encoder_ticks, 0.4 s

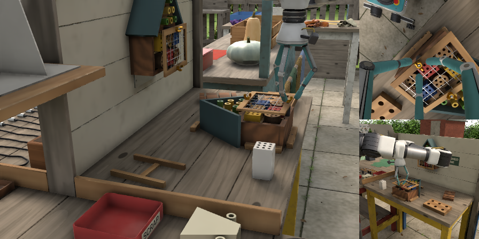R joints 59 71 -61 130 -98 96 -112, 331 -248 982, 0 0 -100, 98 -20 0, 32, tips 0 -23 199, 19 11 200, -19 11 200. Torso joints 420. Base. Camera 738 821 1310, -9 -94 -34, -99 10 -2
2724,2853,1356,3532,929,3143,778,32,0,-23,199,19,11,200,-19,11,200,420,0,0,2048

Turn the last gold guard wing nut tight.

2725,2841,1349,3518,921,3139,326,32,0,-23,199,19,11,200,-19,11,200,420,0,0,2048
